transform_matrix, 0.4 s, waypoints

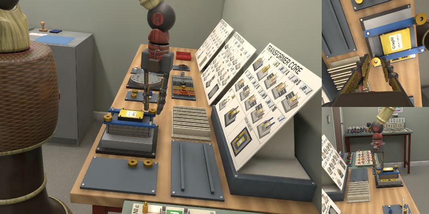R 465 -344 107, -1 0 -100, -80 60 1, 32. Base. Camera 113 -1156 498, 39 83 -41, 92 -39 9
matrix: -0.604 -0.797 -0.005 0.465 -0.797 0.604 0.004 -0.344 0.000 0.006 -1.000 0.107; gripper: 0.032
base: 0.000 0.000 0.000

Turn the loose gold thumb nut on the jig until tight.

matrix: 0.199 -0.980 -0.008 0.467 -0.980 -0.199 0.000 -0.345 -0.001 0.008 -1.000 0.109
